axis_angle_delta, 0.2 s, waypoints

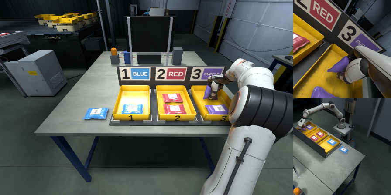R 720 -277 47, 0 -1 -100, 100 0 0, 2, tips 21 48 178, 23 79 179, 9 62 98, -14 58 88, -30 56 80. Base. Head 0 38. Camera 28 155 568, 79 0 -62, 0 -100 0

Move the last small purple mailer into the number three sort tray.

position: 0.0 0.1 -0.4; rotation: -0.75 -0.62 -0.25 0.2; gripper: 0.0; thumb: 0.0 0.7 -0.1; index: 0.0 -0.5 -0.1; middle: 0.0 0.0 0.3; ring: 0.0 0.0 0.2; little: 0.0 0.0 0.2
base: 0.0 0.0 0.0
head: 0.1 0.1
